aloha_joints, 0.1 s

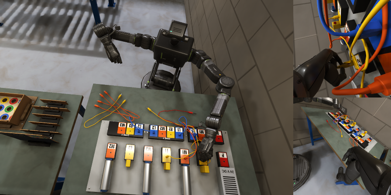R joints 133 78 -71 102 127 -95 -1, 422 -320 985, -19 18 -97, 71 71 -1, 12, tips 17 28 106, 17 66 108, 7 44 74, -10 40 66, -21 39 59. L joints 125 39 -105 55 67 -30 -32, 855 398 905, 63 60 -49, -70 71 -3, 1, tips 17 -35 106, 18 -57 109, 7 -45 63, -10 -43 56, -22 -42 51. Torso joints 84. Base. Camera 1040 27 1742, -47 -9 -88, -32 94 8
[2.174, 0.689, -1.833, 0.962, 1.177, -0.515, -0.552, 0.01, 0.017, -0.035, 0.106, 0.018, -0.057, 0.109, 0.007, -0.045, 0.063, -0.010, -0.043, 0.056, -0.022, -0.042, 0.051, 2.324, 1.359, -1.244, 1.774, 2.215, -1.652, -0.025, 0.13, 0.017, 0.028, 0.106, 0.017, 0.066, 0.108, 0.007, 0.044, 0.074, -0.010, 0.040, 0.066, -0.021, 0.039, 0.059, 0.084, 0.000, 0.000, 0.000]

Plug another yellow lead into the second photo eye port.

[2.162, 0.694, -1.830, 0.969, 1.166, -0.508, -0.536, 0.00, 0.020, -0.058, 0.090, 0.025, -0.033, 0.090, 0.007, -0.045, 0.063, -0.011, -0.043, 0.055, -0.022, -0.042, 0.051, 2.324, 1.359, -1.244, 1.775, 2.215, -1.652, -0.025, 0.13, 0.017, 0.027, 0.107, 0.017, 0.066, 0.108, 0.006, 0.044, 0.074, -0.010, 0.040, 0.065, -0.021, 0.039, 0.059, 0.084, 0.000, 0.000, 0.000]
